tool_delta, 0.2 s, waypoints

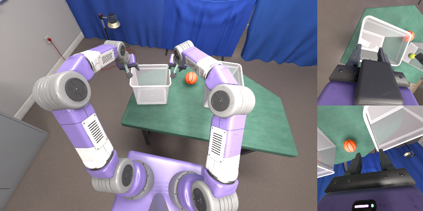R 98 583 589, -5 88 46, -98 -14 17, 50. L -148 575 571, 15 90 41, 97 -21 10, 50. Camera 893, 0 87 50, 100 0 0

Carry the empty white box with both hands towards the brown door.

R512521515500503478500 L507471521512510516500
